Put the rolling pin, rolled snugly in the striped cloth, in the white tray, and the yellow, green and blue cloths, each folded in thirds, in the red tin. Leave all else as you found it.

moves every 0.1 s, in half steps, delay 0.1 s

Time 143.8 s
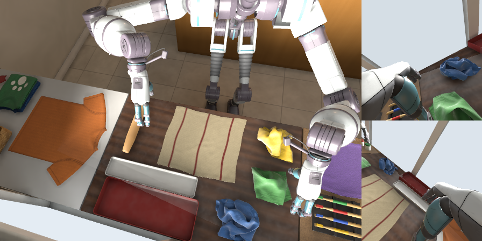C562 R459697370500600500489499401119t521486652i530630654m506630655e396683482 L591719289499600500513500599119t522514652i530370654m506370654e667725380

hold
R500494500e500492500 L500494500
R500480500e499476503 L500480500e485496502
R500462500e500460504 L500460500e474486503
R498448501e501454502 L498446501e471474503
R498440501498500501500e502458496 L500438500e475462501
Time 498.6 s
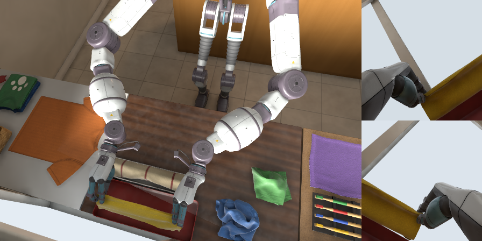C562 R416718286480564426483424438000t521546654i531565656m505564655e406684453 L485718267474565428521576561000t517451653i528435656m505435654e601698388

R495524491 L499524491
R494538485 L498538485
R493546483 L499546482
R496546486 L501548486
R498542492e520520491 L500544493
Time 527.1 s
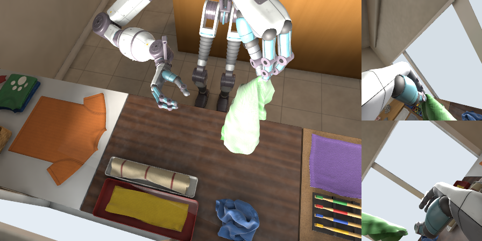C562 R493675366570500429429500430040t522528653i530588654m506588654e395707500 L541597331521591464456542579000t520450654i525432656m505439654e628583396

hold
hold
hold
hold
hold
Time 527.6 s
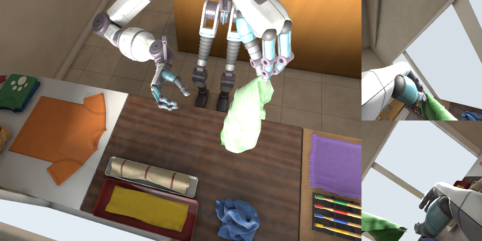C562 R493675366570500429429500430040t522528653i530588654m506588654e395707500 L541597331521591464456542579000t520450654i525432656m505439654e628583396

hold
hold
hold
hold
hold
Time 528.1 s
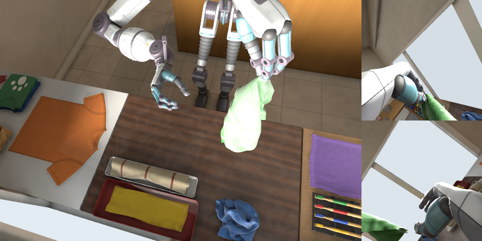C562 R493675366570500429429500430040t522528653i530588654m506588654e395707500 L541597331521591464456542579000t520450654i525432656m505439654e628583396

hold
hold
hold
hold
hold
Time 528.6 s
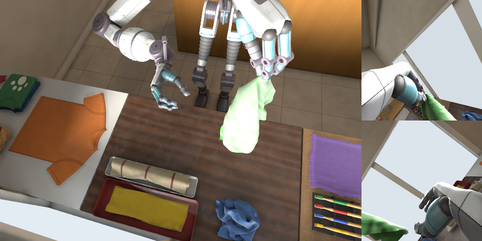C562 R493675366570500429429500430040t522528653i530588654m506588654e395707500 L541597331521591464456542579000t520450654i525432656m505439654e628583396

hold
hold
hold
hold
hold
hold
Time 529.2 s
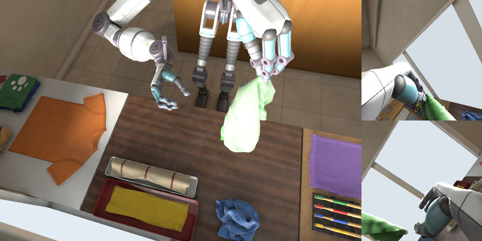C562 R493675366570500429429500430040t522528653i530588654m506588654e395707500 L541597331521591464456542579000t520450654i525432656m505439654e628583396

hold
hold
hold
hold
hold
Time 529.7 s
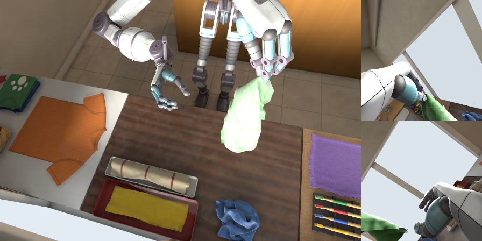C562 R493675366570500429429500430040t522528653i530588654m506588654e395707500 L541597331521591464456542579000t520450654i525432656m505439654e628583396

hold
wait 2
R512514489494502494500t500497500i500503500m500503500e535550501
R525528479488502486500e575602503
R538546469482504480500 L499500498
R541548463479506480500
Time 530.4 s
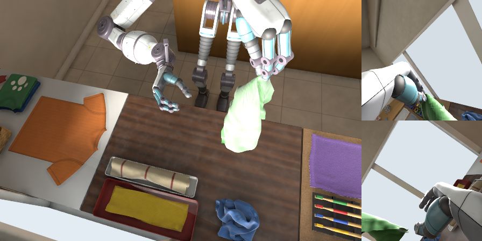C562 R495678364570493429428500430045t521525653i530591654m506591654e407722500 L541597331521591464456542579000t520450654i525432656m505439654e628583396

R546548460476506479500
R548542459475506477500e662624504
R547530461477506476500
R544518463478504478500
R539510468480504481500e683582505
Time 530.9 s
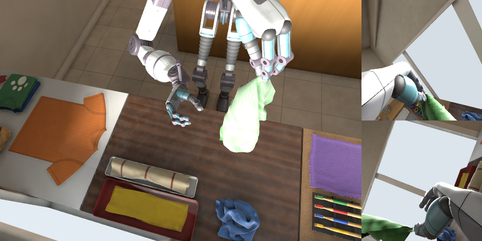C562 R506686354563467430425500433046t521525653i530591654m506591654e444750500 L541597331521591464456542579000t520450654i525432656m505439654e628583396

R532506472484502484500e690568508
R530502476486502487500e699554510
R525502479487504489500e703536508
R523502480489504488500e701518504
R521504481491502489500
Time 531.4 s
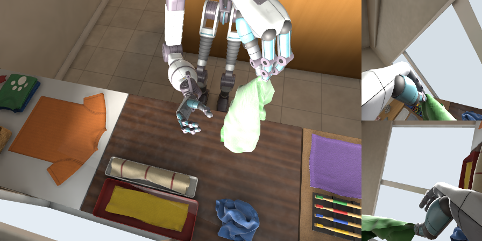C562 R513686347557451434424499435046t521525653i530591654m506591654e491761501 L541597331521591464456542579000t520450654i525432656m505439654e628583396

R521502481490502490500
R520504482491502492500e700466486
R523504480490502490500e681454478
R523504480490502490500e624458475
R515502487492502491500e566474483
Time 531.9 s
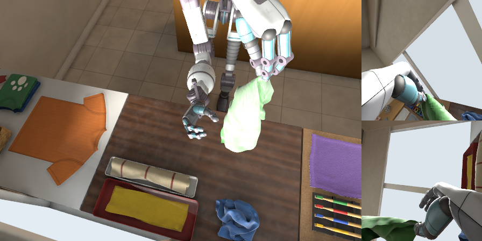C562 R517687343553443438424500435046t521525653i530591654m506591654e528756498 L541597331521591464456542579000t520450654i525432656m505439654e628583396

Re519490493
hold
R498498501
hold
hold
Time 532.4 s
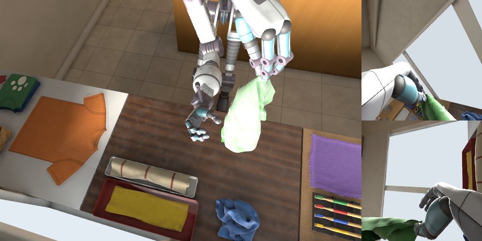C562 R518687342550438439423501436046t521525653i530591654m506591654e536752496 L540597331521591464456542579000t520450654i525432656m505439654e628583396

hold
R502500499
hold
hold
hold
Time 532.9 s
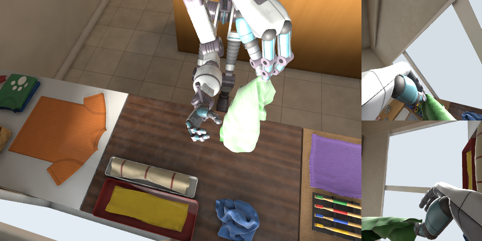C562 R519687341550438439423501436046t521525653i530591654m506591654e537752496 L541597331521591464456542579000t520450654i525432656m505439654e628583396

hold
hold
hold
hold
hold
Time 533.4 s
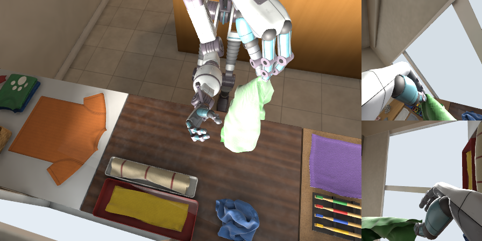C562 R519687341550438439423501436046t521525653i530591654m506591654e537752496 L541597331521591464456542579000t520450654i525432656m505439654e628583396

hold
hold
hold
hold
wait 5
R507492492e493502492
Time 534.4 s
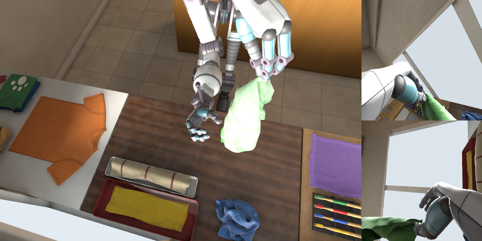C562 R519687341550438439423501436046t521525653i530591654m506591654e537752496 L541597331521591464456542579000t520450654i525432656m505439654e628583396

R513482483e487502482
R520474475e485498474
R525472472e487494470
R526470469e493492467
R525472472e495492468
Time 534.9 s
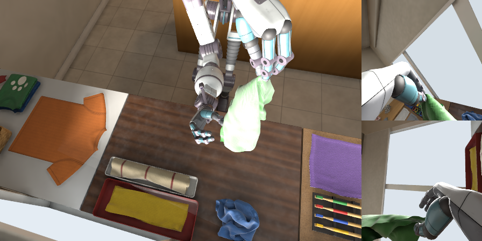C562 R523682336550438439423501436046t521525653i530591654m506591654e534752492 L541597331521591464456542579000t520450654i525432656m505439654e628583396

R521474476e498492473
R515482482e500494479
R507488489
hold
hold
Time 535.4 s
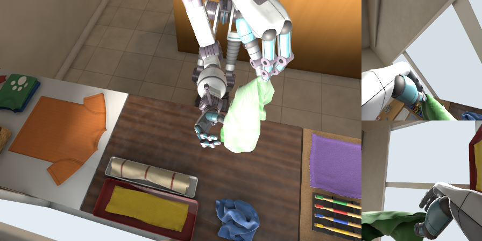C562 R527677331550438439423501436046t521525653i530591654m506591654e534750485 L541597331521591464456542579000t520450654i525432656m505439654e628583396

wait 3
Rt500504500i500498500m500497500
Rt500505500i500496500m500495500
Rt500505500
Rt500504500i500496500m500495500
Rt500503500i500496500m500495500
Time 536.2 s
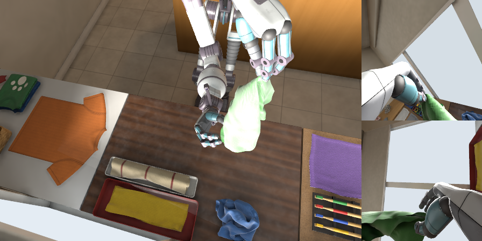C562 R527677331550438439423501436038t522529653i530588654m506587654e534750485 L541597331521591464456542579000t520450654i525432656m505439654e628583396

Rt500503500i500496500m500495500
Rt500503500i500496500m500495500
Rt500503500i500496500m500495500
Rt500503500i500496500m500495500
Rt499504500i500496500m500495500
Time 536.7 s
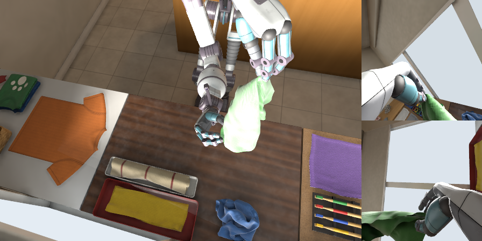C562 R527677331550438439423501436027t522533653i530582654m506579654e534750485 L541597331521591464456542579000t520450654i525432656m505439654e628583396

Ri500496500m500495500
Rt500504500i500496500m500495500
Rt500504500i500496500m500495500
Rt500504500i500496500m500495500
Rt500504500i500496500m500495500
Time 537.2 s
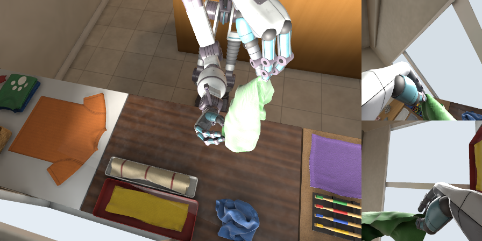C562 R527677331550438439423501436014t521539653i530576654m506571655e534750485 L541597331521591464456542579000t520450654i525432656m505439654e628583396

Rt500504500i500496500m500495500
Rt500504500i500496500m500495500
Rt500504500i500496500m500495500
Rt500504500i500495500m500495500
Rt500504500i500495500
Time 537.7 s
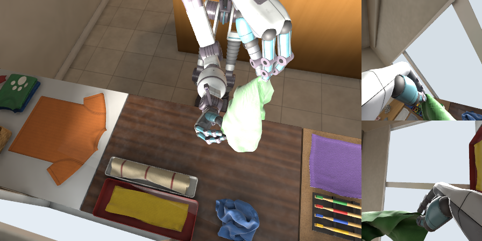C562 R527677331550438439423501436002t522545653i530570654m506564655e534750485 L541597331521591464456542579000t520450654i525432656m505439654e628583396

Rt500505500i500495500
Ri500494499
Rt500503499i500495499
Rt501514495i499491496m500495497
Rt502525491i499484493m501491495
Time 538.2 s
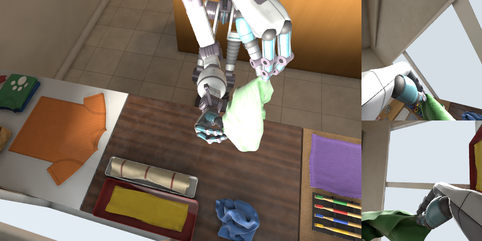C562 R527677331550438439423501436000t521545654i530566655m506562656e534750485 L541597331521591464456542579000t520450654i525432656m505439654e628583396

Rt504533487i499480491m501488494
Rm501489494
hold
hold
Rm502492495
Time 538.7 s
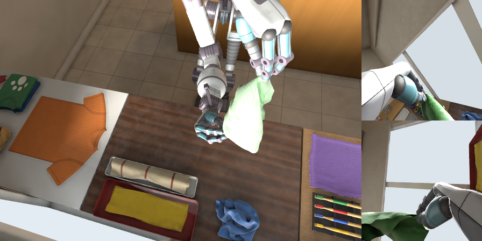C562 R527677331550438439423501436000t522549653i531565655m505559654e534750485 L541597331521591464456542579000t520450654i525432656m505439654e628583396

hold
hold
hold
hold
hold
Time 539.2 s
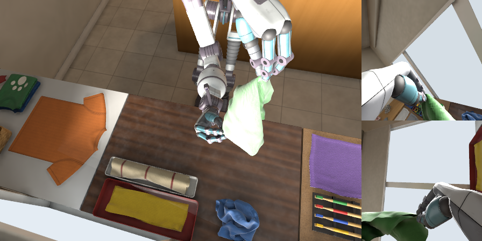C562 R527677331550438439423501436000t522549653i531565655m506560654e534750485 L541597331521591464456542579000t520450654i525432656m505439654e628583396

hold
hold
hold
hold
hold
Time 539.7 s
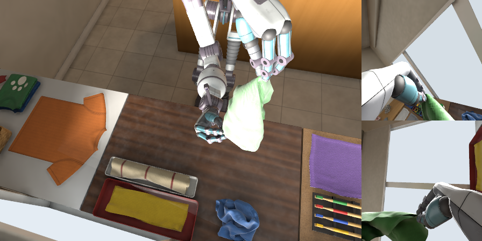C562 R527677331550438439423501436000t522549653i531565655m506560654e534750485 L541597331521591464456542579000t520450654i525432656m505439654e628583396

hold
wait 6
R498494501502500503500 L511506496500504500500
R496488505507500508500 L526512492500508500500
R494484506509498508500 L540516486497512499500
R494484506512498509500 L547516485497516499500
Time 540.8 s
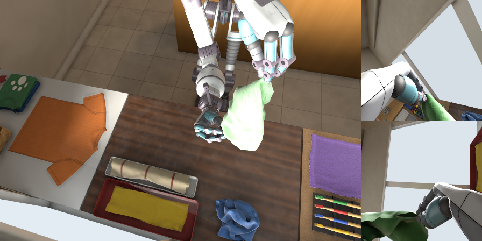C562 R527676332551441438423500436000t522549653i531565655m506560654e529752485 L543598330520591463458542580000t520450654i525432656m505439654e631585396

R492480507513496511500 L550518483497516499500e572526516
R491478508514496513500e346512481 L555522482499518498500e574528520
R489476509514498513500e333500471 L555524482497518499500e576534521
R488476507514498513500e338486467 L555524482497520499500e577540522
R490476506515496514500 L554528481498520501500e574540524
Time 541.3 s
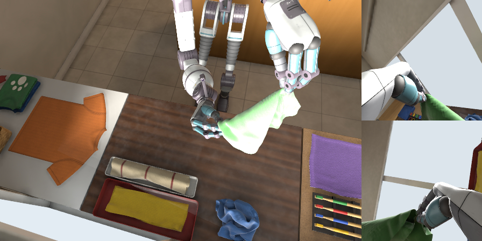C562 R525671334558454433424501435000t522549653i531565655m506560654e488755480 L556603325515589458471545585000t520450654i525432656m505439654e652594401

R490472506515496514500 L550526483498520501500e572542525
R489470504516496516500 L546528487497520499500
R489470504516496516500 L541530490496520500500
R484464505517496518500e397448458 L535534493496520500500
R484462505518494520500 L533540493496522500500
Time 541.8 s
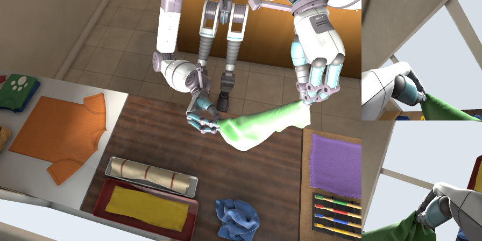C562 R523665335564471429426501432000t522549653i531565655m506559654e459745471 L567610321507588454487547587000t520450654i525432656m505439654e669605407

R483456503519494521500 L533546493494524501500
R480452502520492523500 L533550493494524501500
R481450504523492524500e391398447 L531554494494524501500e561550541
R480448505524492525500e398390448 L529554495494524501500e558548545
R482448506523492524500e414390451 L528554496492524502500e554548545
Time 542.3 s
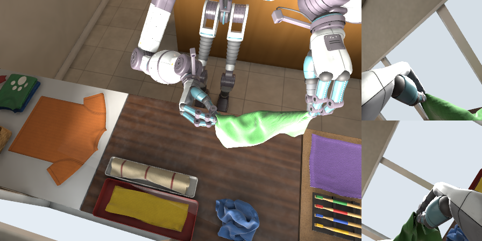C562 R519655336571495430430500428000t522549653i531565655m506559654e434723458 L575622319498586449504551586000t520450654i525432656m505439654e683617416

R483450503523492524500e428396456 L526554497494522501500
R485454502519494521500e441404462 L525550495494520501500
R486458504518494520500 L520544495495520503500
R488468503516494516500 L517538497497516502500
R491472501511496512500 L512526497497512502500
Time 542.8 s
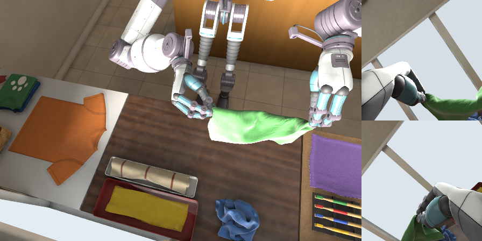C562 R515645337574520435434500425000t522550653i531565655m506559654e420701450 L580635318487583446519556581000t520450654i525432655m505439654e693627426

R494486501 L506516499
R497496499502500503500
L500500500
hold
hold
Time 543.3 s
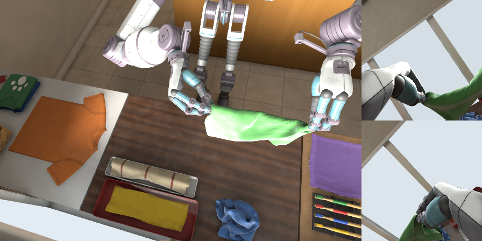C562 R514642337573526437435500424000t522550653i531565655m506559654e419698448 L581637318484582445521557579000t520450654i525432655m505439654e694629427

hold
hold
hold
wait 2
R500498500 Lt505472488i504521491m502505496
R498498501 L502500499t503493495i504505497m501491499
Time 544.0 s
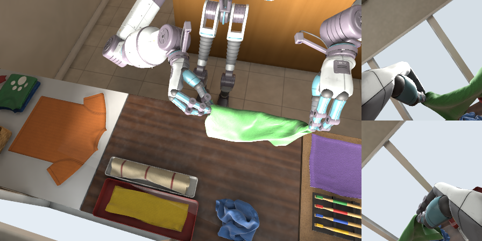C562 R514642337573526437435500424000t522550653i531565655m506559654e419698448 L581637318484582445521557579000t520450654i525432655m505439654e694629427

R498498501501500502500 Lt501518500i503488499m500474502
R498498501 L503500498t500524500i501481500m500472501
R498496501500500504500 L502500499501500502500t500527500i501478500m500479500
R498496501 L504500500t500514500i501485500
R498494501500500504500 L504500500501500502500t500505500i500494500m500497500
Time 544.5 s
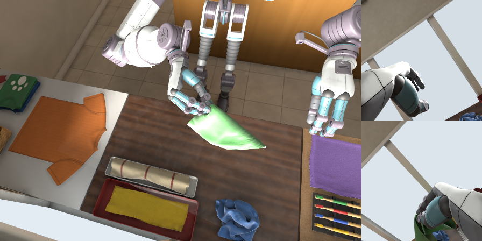C562 R514642337573528437435499424000t522550653i531565655m506559653e419696448 L582637317484582445521557580045t522475653i530410654m506409654e695629427

R498494501502500503500 L506500499501500502500
R496492500501500506500 L508500498500498504500t500499500
R495490499502500508500 L511498498501498506500
R493482500503502512500 L513496499503498510500
R491476501505502516500e487454485 L516494500504498511500
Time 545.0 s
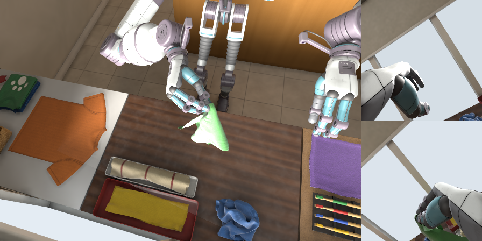C562 R513639337571533437435496424000t522550653i531565655m506559653e417692446 L584637317481582446518557581046t522475653i530409655m506408655e696630429

R490474499504502519500e486446483 L517496502504496514500
R489472497505502520500 L515496503504496514500
R490470499506502522500 L509498504505496516500
R490468499504502523500 L503502505505496516500
R490470499505502525500 L498508508506496518500
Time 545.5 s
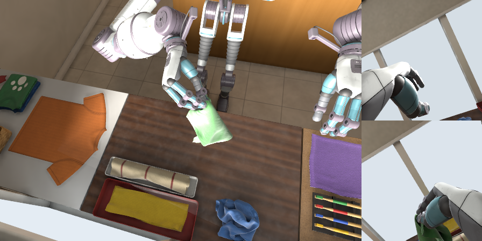C562 R510633337562547438435487425000t522550653i531565655m506559653e415679442 L586636318472581449508555583046t522475653i530409655m506408655e698632432

R490468499506502527500 L495512512507496519500
R493464500507502528500 L492514514507494524500
R495464499506504531500e501428478 L491516517508494526500
R495464499506504531500e502426480 L488518519509494527500
R493462500506504531500e505426481 L488520519509494527500
